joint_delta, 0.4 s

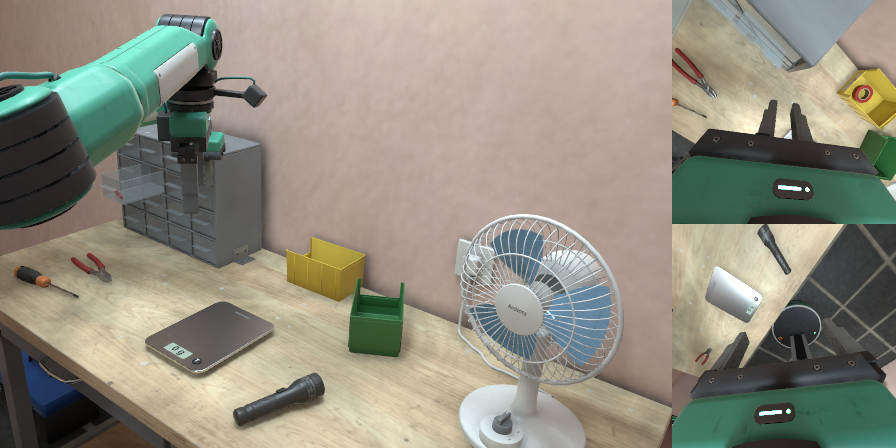R joints 107 10 -86 84 -74 98 -104, 564 49 409, 0 0 -100, 0 -100 0, 110. L joints 46 71 -34 102 65 -108 95, 538 554 253, 5 23 -97, 97 -23 -1, 21. Torso joints 767. Camera 644 -815 713, 14 91 -38, 99 -13 4

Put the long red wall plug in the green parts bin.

R500501500499500501499500 L379719532561682600624495
